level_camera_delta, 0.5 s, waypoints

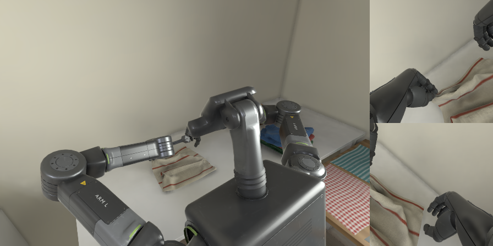R 9 605 827, -9 99 14, -57 -17 81, 28, tips 14 25 124, 22 69 126, 4 68 126, -12 67 121, -27 69 109. L -156 594 712, -13 96 24, 47 27 -84, 0, tips 14 -49 123, 23 -54 127, 4 -45 122, -12 -47 121, -28 -49 109. Base. Camera 675, -2 51 86, 100 5 0

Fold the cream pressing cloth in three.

R477520514489487492499t501501501i499499500m499500500r500501500l500501500 L500500500t506470482i495525488m501504498l500499500 B500501500
